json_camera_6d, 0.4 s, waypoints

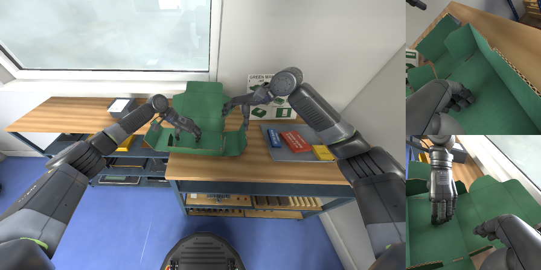R 126 -58 552, -15 75 65, -68 -55 49, 96, tips 15 -12 123, 21 101 126, 4 106 125, -12 107 121, -28 104 102. L -75 21 667, 2 64 77, -99 -7 8, 80, tips 15 2 124, 21 -94 125, 4 -93 125, -12 -93 122, -28 -95 107. Base. Head 0 42. Camera 520, 0 -68 -73
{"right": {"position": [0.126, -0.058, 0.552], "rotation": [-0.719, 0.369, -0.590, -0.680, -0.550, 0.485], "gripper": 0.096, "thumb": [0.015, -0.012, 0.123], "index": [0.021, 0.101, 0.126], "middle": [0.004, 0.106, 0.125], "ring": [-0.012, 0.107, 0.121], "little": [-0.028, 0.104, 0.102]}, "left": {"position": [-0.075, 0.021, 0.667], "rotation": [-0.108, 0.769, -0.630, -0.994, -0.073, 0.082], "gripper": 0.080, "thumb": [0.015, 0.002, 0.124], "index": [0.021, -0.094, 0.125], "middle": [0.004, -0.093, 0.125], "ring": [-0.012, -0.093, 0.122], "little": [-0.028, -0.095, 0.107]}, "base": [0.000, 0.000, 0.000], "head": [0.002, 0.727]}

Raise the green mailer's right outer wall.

{"right": {"position": [0.141, -0.056, 0.556], "rotation": [-0.512, 0.584, -0.630, -0.844, -0.478, 0.244], "gripper": 0.096, "thumb": [0.015, -0.012, 0.123], "index": [0.021, 0.106, 0.124], "middle": [0.004, 0.106, 0.125], "ring": [-0.012, 0.107, 0.121], "little": [-0.028, 0.104, 0.102]}, "left": {"position": [-0.076, 0.032, 0.677], "rotation": [-0.108, 0.764, -0.636, -0.994, -0.068, 0.088], "gripper": 0.065, "thumb": [0.015, -0.002, 0.125], "index": [0.021, -0.092, 0.125], "middle": [0.004, -0.093, 0.125], "ring": [-0.012, -0.094, 0.122], "little": [-0.028, -0.094, 0.107]}, "base": [0.000, 0.000, 0.000], "head": [0.003, 0.727]}
